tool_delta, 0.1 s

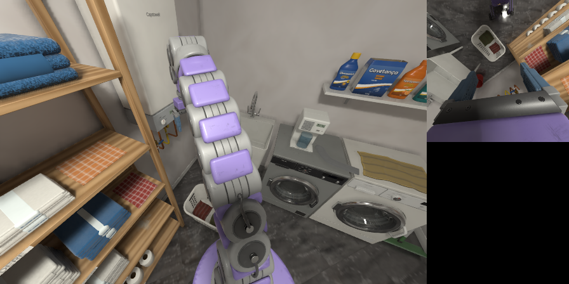R -102 354 522, 0 100 0, -83 0 -56, 94. Base. Camera 1812, 0 66 75, 100 0 0

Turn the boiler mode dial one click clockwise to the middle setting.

R500500500
